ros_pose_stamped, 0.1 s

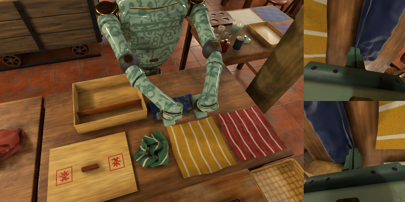R 551 -73 23, -43 0 -90, 90 -2 -43, 2. L 548 91 20, -44 0 -90, -90 0 44, 2. Base. Camera 1003 -285 813, -57 19 -80, 28 96 3
right_pose: {position: {x: 0.5511, y: -0.0726, z: 0.0231}, orientation: {x: -0.695, y: -0.684, z: 0.159, w: 0.155}}
right_gripper: {position: 0.0018}
left_pose: {position: {x: 0.5478, y: 0.0914, z: 0.0200}, orientation: {x: 0.689, y: -0.689, z: -0.160, w: 0.158}}
left_gripper: {position: 0.0019}
base: {forward: 0.0000, left: 0.0000, turn_left: 0.000}

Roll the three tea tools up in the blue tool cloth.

right_pose: {position: {x: 0.5514, y: -0.0726, z: 0.0241}, orientation: {x: -0.696, y: -0.687, z: 0.148, w: 0.148}}
right_gripper: {position: 0.0138}
left_pose: {position: {x: 0.5480, y: 0.0919, z: 0.0220}, orientation: {x: 0.688, y: -0.694, z: -0.149, w: 0.150}}
left_gripper: {position: 0.0139}
base: {forward: 0.0000, left: -0.0001, turn_left: 0.000}
